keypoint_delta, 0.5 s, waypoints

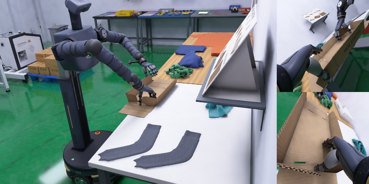R -6 759 1472, 1 100 -1, 77 -1 64, 84, tips 15 -3 125, 21 97 126, 4 95 125, -13 97 121, -27 95 107. L 37 710 1771, 26 84 -49, -38 55 74, 96, tips 15 12 123, 21 -106 124, 4 -106 125, -12 -107 121, -28 -105 102. Base. Camera 1575, -3 42 91, 100 8 0

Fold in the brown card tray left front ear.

R503512500487496493496505501t499500500i500500500m498511502r500500500l499502498 L504503504501499497500498498t500500500i500501500m500500500r500500500
